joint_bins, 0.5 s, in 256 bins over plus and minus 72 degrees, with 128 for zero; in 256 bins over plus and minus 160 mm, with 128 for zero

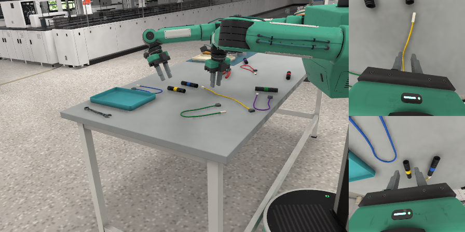R joints 88 24 -88 36 107 -106 50, 742 -293 66, -34 25 -90, -59 -81 0, 42. L joints 98 -5 -101 87 -87 70 37, 506 -202 49, 9 -15 -98, -82 -57 1, 24. Torso joints 593. Base. Camera 593 1149 466, 8 -92 -39, -100 -6 -6

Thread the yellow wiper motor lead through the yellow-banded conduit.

128 128 128 127 128 128 128 98 128 129 128 129 128 128 128 56 128 128 128 128
